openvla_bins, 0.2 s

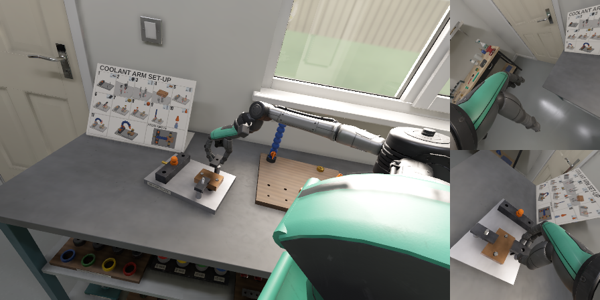R -26 29 675, -15 84 53, -91 -32 25, 21, tips 15 29 124, 24 64 125, 6 64 124, -10 43 56, -22 42 51. L -352 -166 160, -14 83 53, 79 42 -45, 96, tips 15 12 123, 21 -106 124, 4 -106 125, -13 -107 122, -28 -104 102. Base. Head -53 26. Camera 487, 14 -83 -53

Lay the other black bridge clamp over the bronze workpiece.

128 130 129 128 128 128 16 128 128 128 128 128 128 128 128 128 128 128 128 128 128 128 128 128 128 128 128 128 255 128 128 128 128 128 128 128 128 128 128 128 128 128 128 128 128 128 128 128 128
